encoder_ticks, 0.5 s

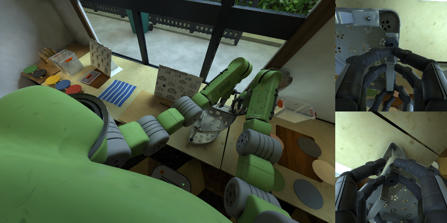R joints -1 23 60 22 131 133 -80, 626 -190 316, 0 0 -100, -85 -53 0, 12, tips 18 -16 144, 18 12 144, -18 19 146, -18 -17 146. L joints -26 45 28 36 126 140 -26, 614 -63 339, 0 0 -100, 100 2 0, 0, tips 18 8 142, 18 -5 142, -18 -14 146, -18 12 147. Torso joints 836. Base. Camera 98 30 908, 47 24 -85, 45 -89 0
2038,2313,2730,2300,3538,3563,1134,12,18,-16,144,18,12,144,-18,19,146,-18,-17,146,1750,2557,2367,2458,3483,3638,1750,0,18,8,142,18,-5,142,-18,-14,146,-18,12,147,836,0,0,2048

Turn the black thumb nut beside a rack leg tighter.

2040,2306,2725,2322,3527,3580,1222,0,18,-7,140,18,0,138,-18,-4,136,-18,4,136,1750,2557,2368,2458,3483,3638,1749,0,18,-13,130,18,22,122,-18,25,120,-18,-28,120,836,0,0,2048
